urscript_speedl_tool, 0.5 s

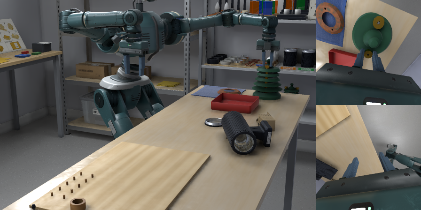R -94 321 1658, 0 100 0, -81 0 59, 61. L 549 380 2140, 1 100 1, 94 0 -35, 24. Base. Camera 1311, 0 27 96, 100 1 0

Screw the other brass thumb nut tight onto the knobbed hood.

speedl(in_tool([0.000, 0.000, 0.000, 0.00, 0.00, 0.00]), a=5) # right
rq_move(114) # right
speedl(in_tool([0.000, 0.001, 0.000, -0.02, 0.01, 2.24]), a=5) # left
rq_move(255) # left
set_base([0.000, 0.000, 0.000])
